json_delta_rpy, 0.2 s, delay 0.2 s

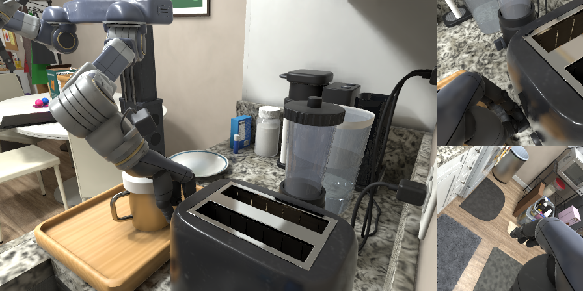R 423 66 302, 0 0 -100, 100 0 0, 96, tips 15 -12 123, 21 106 124, 4 106 125, -13 107 122, -28 104 102. L 398 734 100, 16 34 -93, 98 -14 12, 0, tips 15 -43 124, 24 -51 125, 6 -52 125, -10 -41 61, -21 -41 55. Camera 677 1014 400, -75 -55 -37, -60 80 2

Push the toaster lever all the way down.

{"left": {"position": {"x": -0.1, "y": -0.4, "z": 0.3}}}
